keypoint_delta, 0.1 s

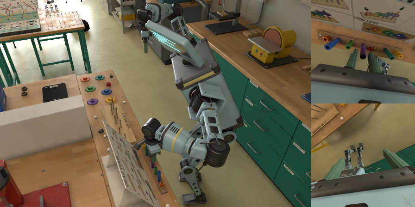R -72 769 1581, 0 100 0, -5 0 100, 110. L -27 1047 895, 1 100 1, -36 -1 93, 30. Base. Camera 1131, -1 62 79, 100 1 0

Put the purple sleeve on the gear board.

R500500500 L501502501498500498499500498 B500500500
